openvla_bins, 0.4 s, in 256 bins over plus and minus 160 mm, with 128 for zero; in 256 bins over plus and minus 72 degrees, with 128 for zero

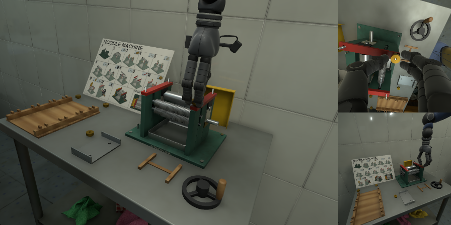R 76 -44 569, -9 91 41, -38 35 -86, 28, tips 0 -26 176, 15 25 178, -15 25 178. Camera 1193, 8 -91 -42

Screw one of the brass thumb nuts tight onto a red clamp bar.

127 128 128 135 60 97 48 128 128 128 128 128 128 128 128 128
